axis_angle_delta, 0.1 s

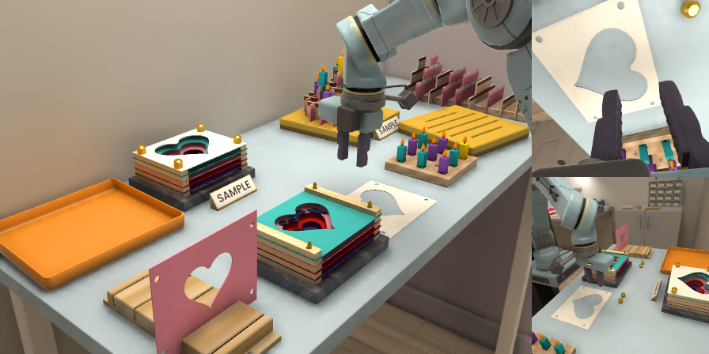R 562 -287 891, 0 0 -100, 99 -14 0, 30. Base. Camera 114 467 1264, 59 -69 -42, -76 -65 -2

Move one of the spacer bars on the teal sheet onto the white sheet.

position: -0.5 3.0 2.5; rotation: 0.02 0.05 -1.00 9.5; gripper: 2.4
base: 0.0 0.0 0.0
